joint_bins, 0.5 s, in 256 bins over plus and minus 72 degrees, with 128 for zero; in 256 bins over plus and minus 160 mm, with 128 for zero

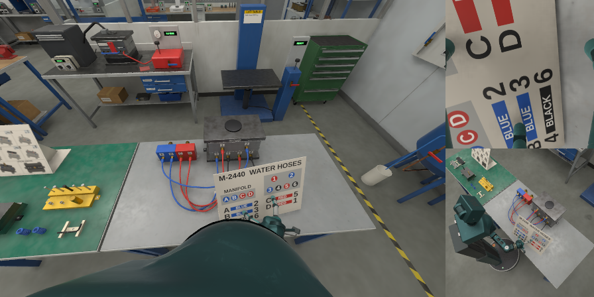R joints 70 -26 121 75 -66 125, 335 -119 86, 66 19 -72, -73 38 -57, 148, tips 0 -85 153, 73 42 153, -73 42 153. Torso joints 761. Base. Camera 104 17 800, 61 14 -78, 22 -98 0

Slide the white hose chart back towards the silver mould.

113 131 127 125 137 132 255 128 128 128 128 128 128 128 128 128 128 128 128 128
